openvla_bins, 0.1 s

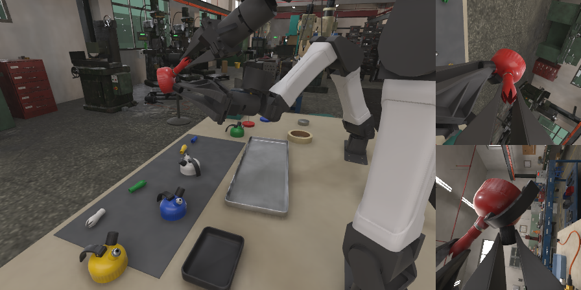R -87 -133 528, -85 -1 -53, -30 83 47, 17. L -68 -185 489, -73 33 60, -50 -86 -14, 17. Camera 363, 1 -90 -43

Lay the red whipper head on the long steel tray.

128 128 128 128 128 128 25 128 128 128 128 128 128 122
